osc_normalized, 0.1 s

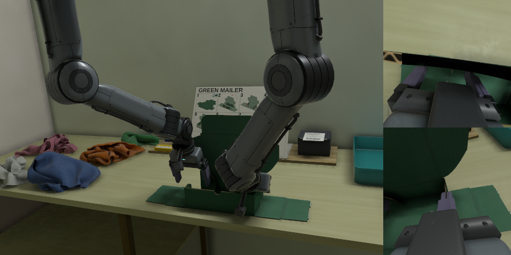R 335 -141 55, 84 -1 -54, -1 -100 0, 2. L 352 85 51, 34 0 -94, -1 -100 0, 94. Base. Camera -650 -366 525, 88 39 -26, 38 -92 -8

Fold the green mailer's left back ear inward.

[0.000, 0.000, 0.000, 0.000, 0.000, 0.000, 1.00, 0.004, -0.005, 0.001, 0.000, 0.000, 0.000, -1.00, 0.000, 0.000, 0.000]
